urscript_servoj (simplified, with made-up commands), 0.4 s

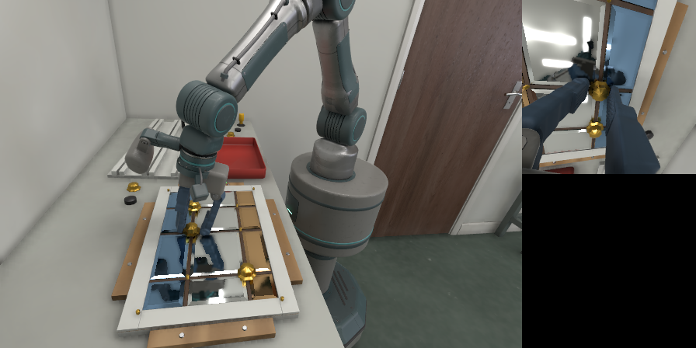R joints -41 29 99 -13 44 147, 502 354 37, 20 -3 -98, 97 -14 20, 33. Torso joints 44. Base. Camera 440 808 405, -17 -86 -48, -99 15 8
servoj([-0.7080, 0.5146, 1.7273, -0.2192, 0.7736, 2.5657])
rq_move(161)
set_torso([0.044])
set_base([0.000, 0.000, 0.0000])

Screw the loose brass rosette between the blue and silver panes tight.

servoj([-0.6579, 0.4928, 1.7651, 0.0211, 0.6793, 1.4687])
set_base([0.000, 0.000, 0.0001])
